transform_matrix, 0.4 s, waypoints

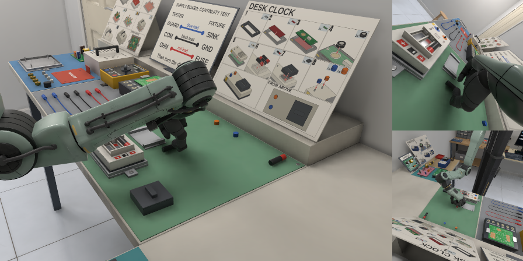R 333 442 19, 0 28 -96, -84 53 15, 10, tips 22 35 128, 23 77 130, 8 53 90, -13 48 80. Base. Camera 712 -220 439, -38 80 -45, 90 43 0
matrix: -0.547 -0.837 0.005 0.333 -0.804 0.527 0.276 0.442 -0.233 0.147 -0.961 0.019; gripper: 0.010; thumb: 0.022 0.035 0.128; index: 0.023 0.077 0.130; middle: 0.008 0.053 0.090; ring: -0.013 0.048 0.080
base: 0.000 0.000 0.000

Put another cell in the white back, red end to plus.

matrix: -0.547 -0.837 0.005 0.333 -0.804 0.527 0.276 0.444 -0.234 0.147 -0.961 0.003; gripper: 0.004; thumb: 0.022 0.038 0.128; index: 0.025 0.069 0.131
